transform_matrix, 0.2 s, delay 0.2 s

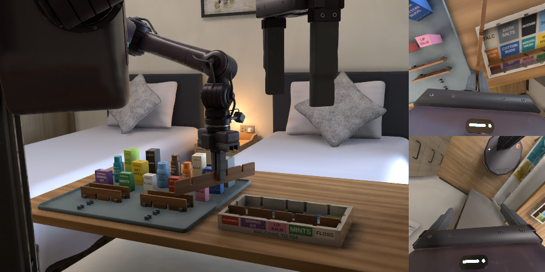R 290 -385 404, 0 0 -100, 0 100 0, 110. L 365 304 119, -2 -2 -100, 50 -87 1, 5. Base. Camera 105 -828 448, 19 96 -19, 98 -20 -4
right matrix: -1.000 0.000 -0.002 0.290 0.000 1.000 0.001 -0.385 0.002 0.001 -1.000 0.404; gripper: 0.110
left matrix: 0.866 0.499 -0.019 0.365 0.499 -0.867 -0.020 0.304 -0.026 0.008 -1.000 0.119; gripper: 0.005
base: 0.000 0.000 0.000

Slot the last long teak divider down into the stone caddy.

left matrix: 0.973 0.230 -0.027 0.403 0.230 -0.973 -0.013 0.282 -0.029 0.007 -1.000 0.121; gripper: 0.000
